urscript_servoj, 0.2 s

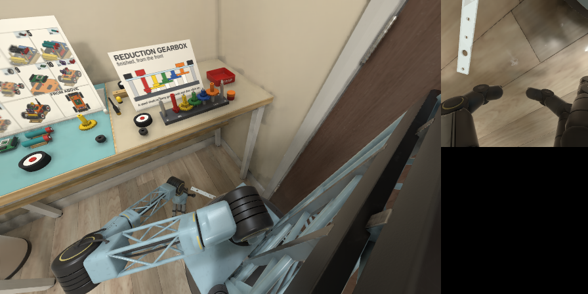R joints -69 92 -50 126 -62 -61 -18, 462 120 74, -1 1 -100, -69 72 1, 42, tips 0 -33 158, 30 125 157, 0 32 160, -30 125 157. Torso joints 7. Base. Camera 0 155 1154, 50 -41 -77, -63 -78 0
servoj([-1.2119, 1.6138, -0.8690, 2.1947, -1.0824, -1.0615, -0.3214])
rq_move(185)
set_thumb([0.000, -0.033, 0.158])
set_index([0.030, 0.125, 0.157])
set_middle([0.000, 0.032, 0.160])
set_ring([-0.030, 0.125, 0.157])
set_torso([0.007])
set_base([0.000, 0.000, 0.0000])

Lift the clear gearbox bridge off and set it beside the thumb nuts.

servoj([-1.2130, 1.6139, -0.8688, 2.1950, -1.0816, -1.0602, -0.3209])
set_thumb([0.000, -0.034, 0.158])
set_index([0.030, 0.125, 0.156])
set_ring([-0.030, 0.125, 0.156])
set_base([0.000, 0.000, -0.0842])
